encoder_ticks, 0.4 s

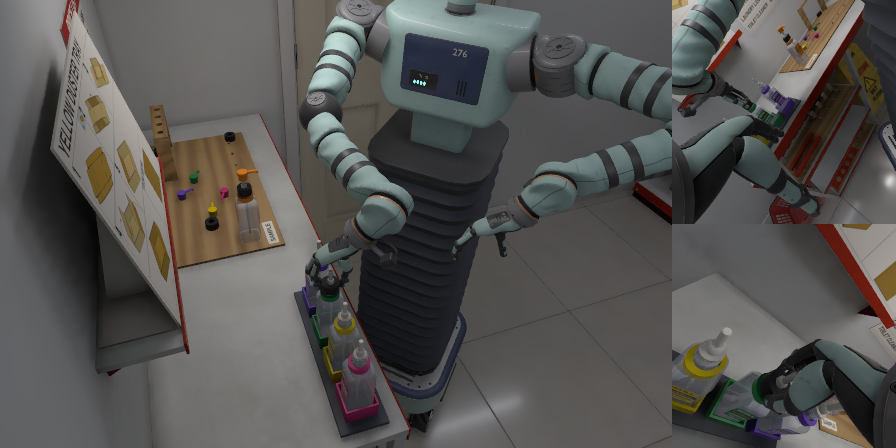R joints 75 6 -70 52 86 -128 163, 546 -23 171, 0 -1 -100, 48 -87 1, 29, tips 12 18 105, 18 61 106, 3 60 105. L joints 65 85 -90 131 78 -30 14, 337 212 182, 0 0 -100, -50 87 0, 81, tips 13 10 103, 18 -89 104, 3 -90 105. Torso joints 402. Base. Camera 1122 280 879, -68 -35 -65, -47 89 1
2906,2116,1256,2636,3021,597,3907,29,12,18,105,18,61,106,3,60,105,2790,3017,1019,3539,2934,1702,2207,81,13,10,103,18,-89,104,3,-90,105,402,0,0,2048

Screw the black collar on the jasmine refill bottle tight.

2905,2115,1256,2635,3022,596,3909,27,12,19,105,18,60,105,3,61,105,2790,3017,1019,3538,2935,1703,2205,81,13,10,103,18,-89,104,3,-90,105,402,0,0,2048
